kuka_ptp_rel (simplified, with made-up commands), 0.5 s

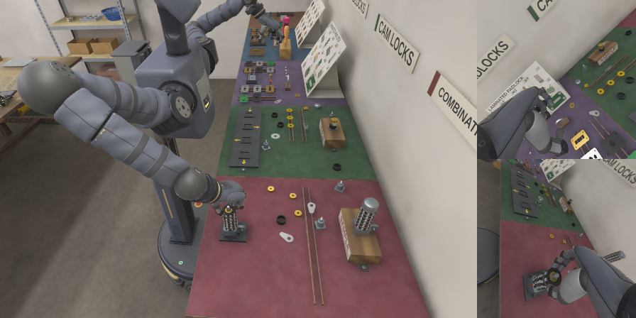R joints 26 135 -65 137 -15 28 83, 250 -377 119, 0 0 -100, 64 77 0, 32, tips 15 25 124, 24 71 126, 6 72 125, -10 43 56, -22 42 51. L joints 98 114 -69 118 101 -80 0, 330 499 273, 0 0 -100, -99 10 0, 29, tips 16 -16 107, 16 -78 108, 6 -43 74, -10 -41 66, -21 -39 60. Torso joints 686. Camera 375 -871 753, -13 74 -66, 99 13 -5

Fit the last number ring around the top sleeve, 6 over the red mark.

R: PTP_REL {A1 1.17, A2 3.70, A3 2.41, A4 0.17, A5 1.78, A6 3.80, A7 1.29}
R: GRIP(42.4)
R: SET_thumb({thumb_x -0.3, thumb_y -15.1, thumb_z 2.3})
R: SET_index({index_x 0.4, index_y 9.6, index_z 1.2})
R: SET_middle({middle_x 0.0, middle_y 9.5, middle_z 1.2})
L: PTP_REL {A1 0.01, A2 0.04, A3 -0.04, A4 -0.03, A5 0.02, A6 0.02, A7 -0.07}
